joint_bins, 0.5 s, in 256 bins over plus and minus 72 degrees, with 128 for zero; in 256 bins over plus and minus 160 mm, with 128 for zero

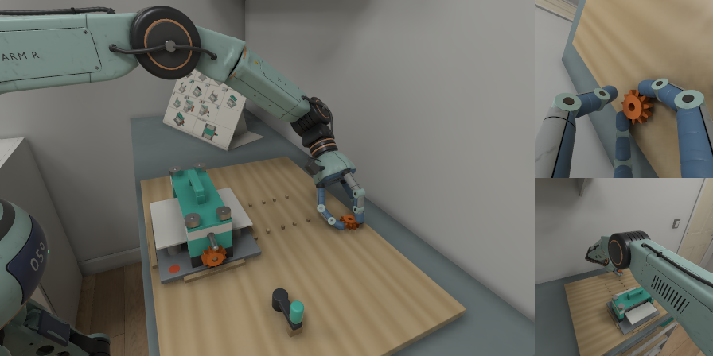R joints -3 73 46 -55 70 -61, 677 -154 881, 2 -77 -64, -1 64 -77, 33, tips 0 -17 147, 25 13 147, -25 13 147. Torso joints 313. Base. Camera 308 -504 1237, 37 79 -49, 91 -41 3

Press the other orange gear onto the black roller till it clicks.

134 122 124 154 142 100 22 128 124 126 119 123 127 137 123 126 128 128 128 128
